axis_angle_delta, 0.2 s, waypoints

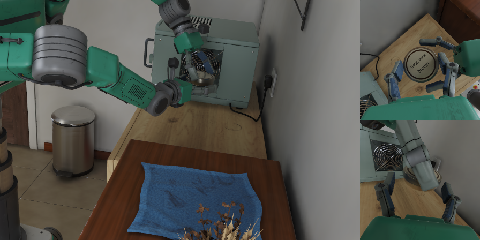R 568 269 188, 39 92 -1, 92 -39 1, 98. L 576 275 215, 56 -21 -80, -35 -94 0, 76. Camera 779 -889 592, -20 89 -41, 96 26 10

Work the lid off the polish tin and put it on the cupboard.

right position: 0.5 1.0 0.0; rotation: 0.19 0.12 -0.97 0.3
left position: 0.0 0.0 0.0; gripper: 5.5
